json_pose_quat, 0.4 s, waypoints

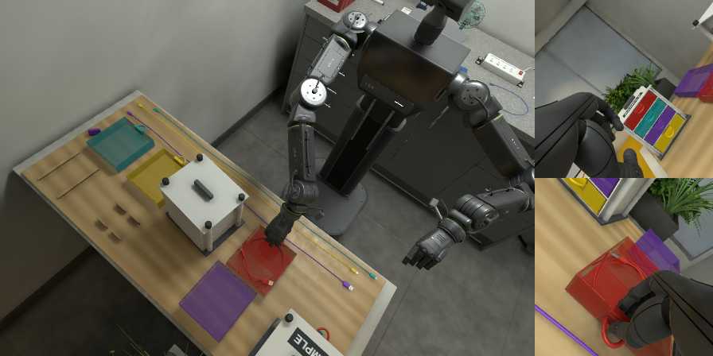R 690 15 39, 0 -1 -100, 100 7 0, 4, tips 13 29 104, 18 46 105, 4 46 105, -10 45 102, -24 42 92. L 601 317 256, 51 -3 -86, -81 32 -50, 15, tips 14 -20 90, 14 -59 91, 5 -37 62, -8 -34 55, -18 -33 50. Base. Camera 1065 98 1010, -47 -22 -85, -61 78 14
{"right": {"position": [0.690, 0.015, 0.039], "rotation": [0.003, 0.683, 0.730, -0.001], "gripper": 0.004, "thumb": [0.013, 0.029, 0.104], "index": [0.018, 0.046, 0.105], "middle": [0.004, 0.046, 0.105], "ring": [-0.010, 0.045, 0.102], "little": [-0.024, 0.042, 0.092]}, "left": {"position": [0.601, 0.317, 0.256], "rotation": [0.207, -0.560, 0.785, -0.168], "gripper": 0.015, "thumb": [0.014, -0.020, 0.090], "index": [0.014, -0.059, 0.091], "middle": [0.005, -0.037, 0.062], "ring": [-0.008, -0.034, 0.055], "little": [-0.018, -0.033, 0.050]}, "base": [0.000, 0.000, 0.000]}

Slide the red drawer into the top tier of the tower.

{"right": {"position": [0.691, 0.015, 0.039], "rotation": [0.010, 0.683, 0.730, 0.000], "gripper": 0.000, "thumb": [0.018, 0.063, 0.085], "index": [0.016, 0.026, 0.095], "middle": [0.004, 0.037, 0.100], "ring": [-0.010, 0.040, 0.100], "little": [-0.023, 0.042, 0.092]}, "left": {"position": [0.600, 0.317, 0.257], "thumb": [0.015, -0.019, 0.091], "index": [0.015, -0.059, 0.091], "middle": [0.005, -0.037, 0.061]}}
